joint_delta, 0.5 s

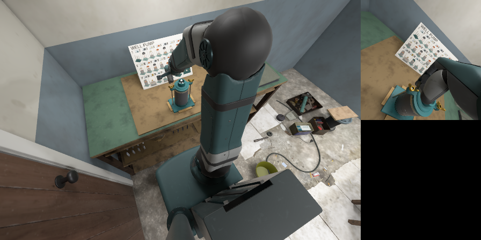R joints 6 9 125 9 0, 543 -38 248, 0 0 -100, 99 -11 0, 0, tips 22 45 81, 17 49 125, 6 44 75. Torso joints 692. Base. Head -24 60. Camera 1 145 797, 46 -21 -86, -41 -91 0

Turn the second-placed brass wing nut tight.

R513503591256499500t499499500i500499500m500500500 B500500500
